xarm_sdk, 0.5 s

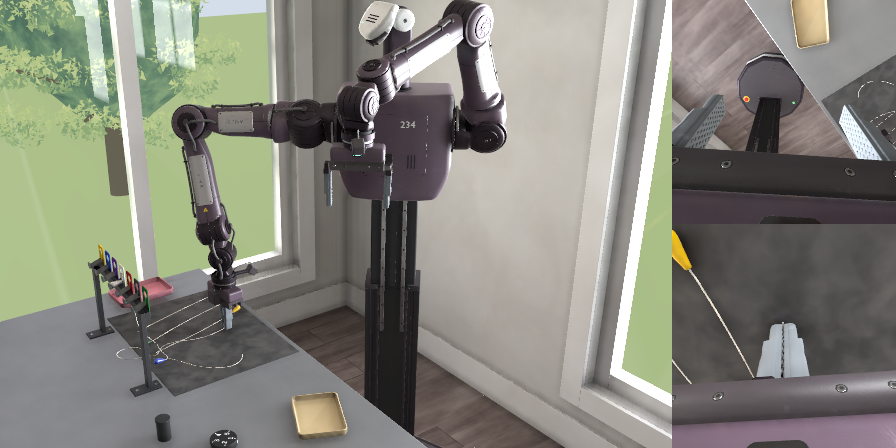R 134 -453 18, 0 0 -100, 69 72 0, 1. L 440 -67 505, 0 0 -100, 0 -100 0, 110. Camera 1940 54 1049, -92 -10 -37, -11 99 0
right.set_servo_cartesian([134.0, -453.0, 18.0, -180.0, 0.1, 136.2])
right.set_gripper_position(4)
left.set_servo_cartesian([439.6, -66.9, 505.2, -179.9, 0.1, 0.0])
left.set_gripper_position(850)

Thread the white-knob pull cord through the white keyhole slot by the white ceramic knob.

right.set_servo_cartesian([112.5, -430.6, 20.1, -179.9, 0.3, 140.2])
right.set_gripper_position(27)
left.set_servo_cartesian([439.3, -66.8, 505.0, -179.9, 0.1, 0.0])
